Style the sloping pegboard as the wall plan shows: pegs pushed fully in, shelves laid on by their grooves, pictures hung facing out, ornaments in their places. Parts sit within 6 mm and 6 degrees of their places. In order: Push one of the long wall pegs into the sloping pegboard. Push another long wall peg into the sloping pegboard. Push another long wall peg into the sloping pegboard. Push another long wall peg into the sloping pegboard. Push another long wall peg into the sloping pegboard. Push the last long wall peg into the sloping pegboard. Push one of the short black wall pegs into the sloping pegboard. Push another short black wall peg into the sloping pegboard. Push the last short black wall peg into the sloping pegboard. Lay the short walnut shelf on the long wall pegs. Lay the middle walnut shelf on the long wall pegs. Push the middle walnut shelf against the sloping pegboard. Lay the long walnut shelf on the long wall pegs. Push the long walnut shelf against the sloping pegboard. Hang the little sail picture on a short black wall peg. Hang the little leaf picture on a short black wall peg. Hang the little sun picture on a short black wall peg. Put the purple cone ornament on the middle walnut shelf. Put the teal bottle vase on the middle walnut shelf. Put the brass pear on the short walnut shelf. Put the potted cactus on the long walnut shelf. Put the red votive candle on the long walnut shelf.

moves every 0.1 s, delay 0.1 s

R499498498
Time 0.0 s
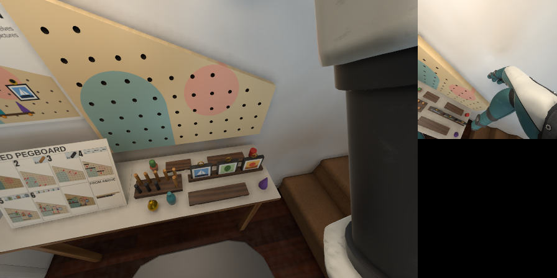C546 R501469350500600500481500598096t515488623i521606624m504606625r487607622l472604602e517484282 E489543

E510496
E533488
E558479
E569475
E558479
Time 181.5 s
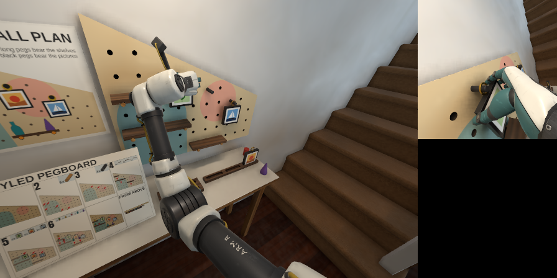C533 R471535403454533582584486553085t515496625i521586627m504606625r488604622l472596607e487587304 E470527

R498500502
hold
hold
hold
Rt499508502m500492501r500496501
Rt499500500m500500501r500500501
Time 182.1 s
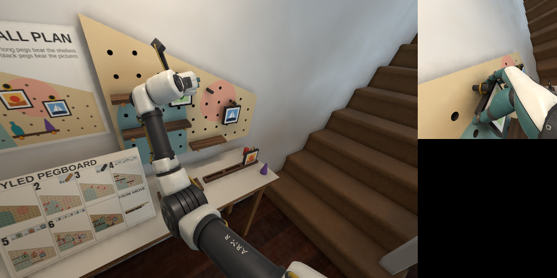C533 R471535403454533582584486553086t515495625i521586627m504606625r488604622l472596607e488587304 E470527

Rt500499500i500502501m500502499r500502500l500502499
Rt500498499m500504497r500504499l500504498
Rt500492497i500514498m500510493r501508496l500512493
Rt500485493i500524492m501511492r500509495
Rt500488494m500505497r500505497
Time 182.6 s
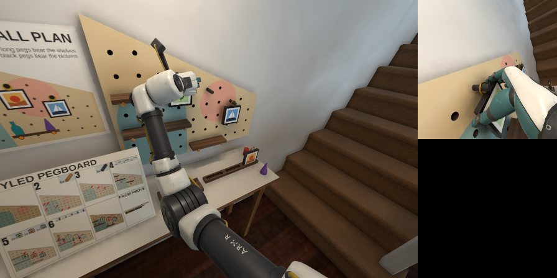C533 R471535404454533582584486553096t515488623i521595627m504614620r488611620l472604602e488587304 E470527

Rt500495497m500497502l500505496
Rt501500500m500495504
R499498498
Rt501500500i500501500
Rt499500500
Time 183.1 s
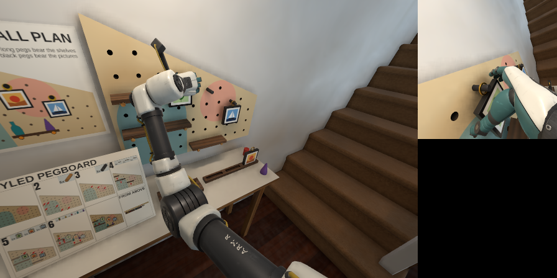C533 R471535403454533582584487553096t516480619i521612620m504614621r488614617l472611597e488587304 E470527

R502497494
R507495485
R513497481
R517503484502501500500
R523515493502503500500
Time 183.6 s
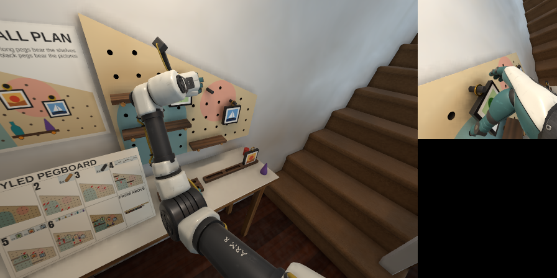C533 R476535398454532583584486552096t515480619i521613620m504613621r488614617l472611597e488591302 E470527

R531528503502504499500
R538538510502505499500
R540541513501504499500
R539541513500504499500
R538542514500504499500
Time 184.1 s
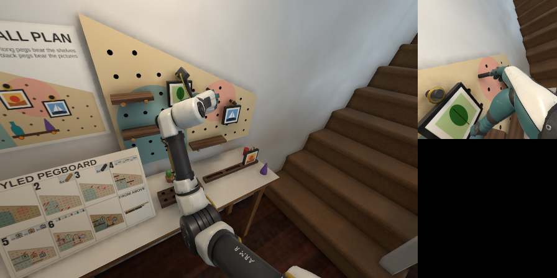C533 R493553402460531586587484546096t515480619i521613620m504613621r488614617l472611597e505608302 E470527

R539543514500503499500
R539542514499502499500
R539541514499502499500
R540542514499502499500
R541542513499501498500
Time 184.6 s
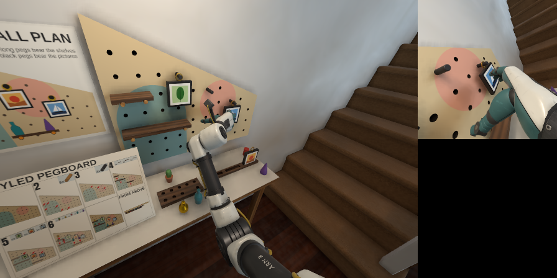C533 R514577411464532588589483542096t515480619i521613620m504613621r488614617l472611597e531619299 E470527

R542542512498501498500
R542540511498501499500
R543540510498501499500
R544539508497500499500
R545539507497500499500
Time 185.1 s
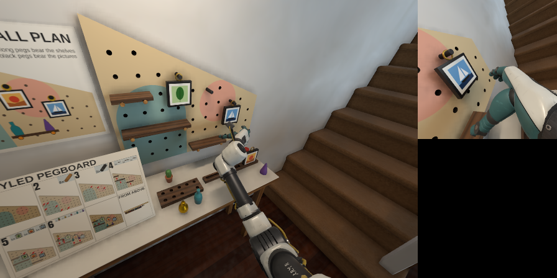C533 R537600417466536587589482542096t515480619i521613620m504613621r488614617l472611597e555620295 E470527

R546538506497499499500
R547538504496499499500
R546535502496498499500
R543531501497498499500
R536526500497497500500
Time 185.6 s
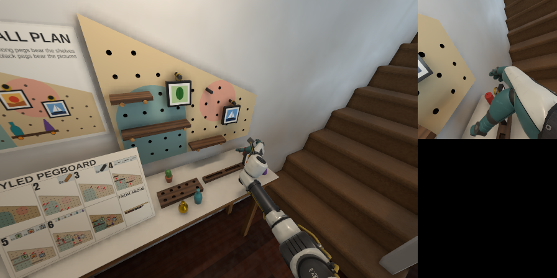C533 R562622420464542583587484546096t515480619i521613620m504613621r488614617l472611597e572616291 E470527

R526517499498496500500
R515508499
R506502499500499500500
hold
hold
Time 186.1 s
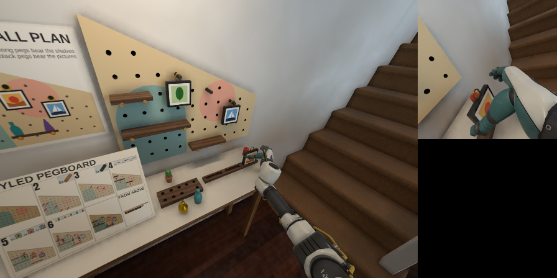C533 R572629421461544581585485550096t515480619i521613620m504613621r488614617l472611597e576614290 E470527

R496502505
R492506511500499500500
R490506513
R491505512
R493504510501500500500
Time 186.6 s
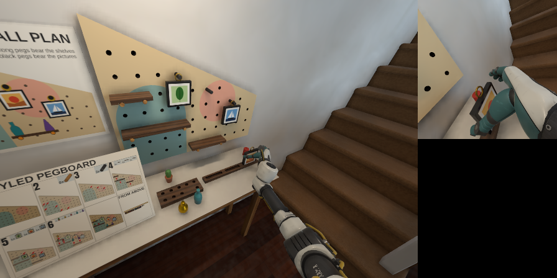C533 R568633426460544580585485551096t515480619i521613620m504613621r488614617l472611597e568615295 E470527

R494503509
R496501504
hold
R499497498
hold
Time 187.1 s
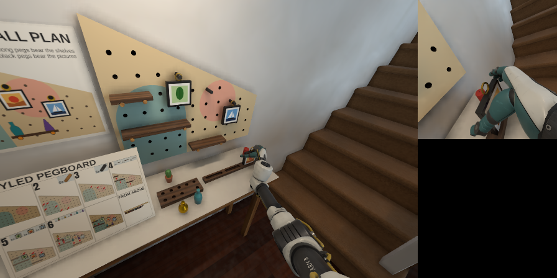C533 R567634429460544581585485551096t515480619i521613620m504613621r488614617l472611597e564614298 E470527

Rt500505503i500493504m500494504r500494504l500494505
Rt500512505i500487505m500488504r500488504l500489507
Rt500513505i500487504m500488503r500487503
Rt500506502i500496502m500501500r500495501l500497502
Rt500498499i500499500m500499500r500499500l500499501
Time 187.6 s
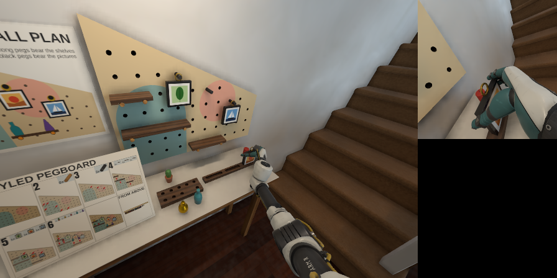C533 R567634429460544581585485551096t515490624i521602625m504607625r487604621l472602604e564614298 E470527

Rt500510502i500492502m500493501r500497501l500496502
Rt501526503i500483502m500488501r500495501l500498501
Rt501538502i499479502m500486501r500494501l500497501
R500496498t500527502i499491501m501487501r501493501
R500490498t498521503i500500499m501484501r501495501l501494503
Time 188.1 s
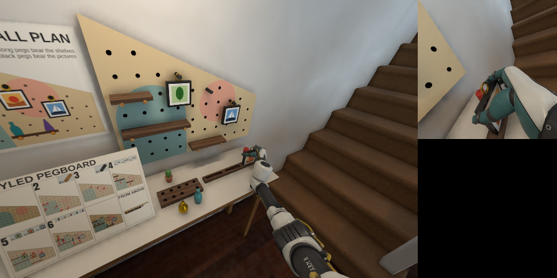C533 R567634429460544580585485551082t517498625i521583628m503607624r486605621l472597606e564614298 E470527

R500484499t497517502i500505498m502483501r502490502
R500483499t497517502m502480501
R500485498t498517502m502483501r502491502
R499490498t497513502i499503500m502486501r501496501
Rt497509501i499504500m502487501
